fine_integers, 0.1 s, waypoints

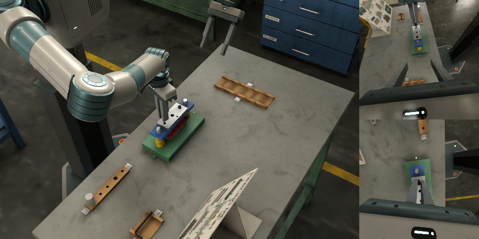R 447 -42 149, 0 0 -100, -95 33 0, 11. L 465 282 239, -2 -64 -77, -100 4 0, 79. Base. Camera 1090 -808 1214, -40 54 -74, 84 55 -6
44698,-4179,14899,-18233,25575,6,1135,46455,28168,23928,17762,-18491,6501,7896,0,0,0

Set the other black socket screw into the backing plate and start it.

44755,-4180,13757,-18179,25613,0,0,46473,28150,23954,17741,-18525,6508,7896,-6,-53,-2
